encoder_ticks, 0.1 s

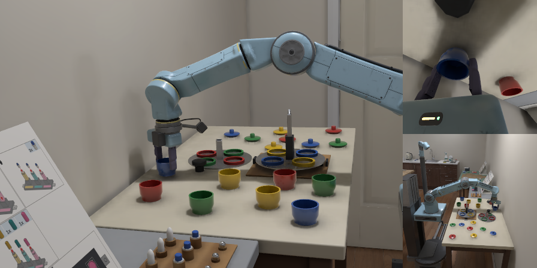R joints 2 60 12 51 -34 83 -71, 744 30 897, -1 0 -100, -82 57 1, 53. Torso joints 489. Base. Camera 267 1208 1287, 31 -92 -24, -95 -30 -6
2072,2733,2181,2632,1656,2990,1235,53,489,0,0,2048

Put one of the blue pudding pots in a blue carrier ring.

2087,2688,2184,2684,1661,2982,1233,44,489,0,0,2048
